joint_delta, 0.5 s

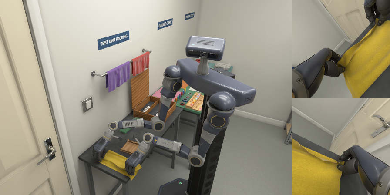R joints -5 25 26 65 25 -57 -55, 601 -219 819, 14 6 -99, 90 41 15, 1, tips 15 39 124, 22 55 125, 4 56 125, -13 56 122, -28 57 109. L joints -46 17 -4 74 -42 -74 73, 461 -44 819, 14 4 -99, -95 -28 -15, 1, tips 15 -40 124, 21 -55 125, 4 -55 126, -13 -56 122, -28 -57 109. Torso joints 657. Base. Camera 779 798 1831, -39 -78 -48, -90 44 1

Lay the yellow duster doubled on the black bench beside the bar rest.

R499510497488495505504527t500486500i499513500m500513500r501513500l501513500 L507506503496502507491526t501514500i500488500m500488499r500488500l500487500 B500500500
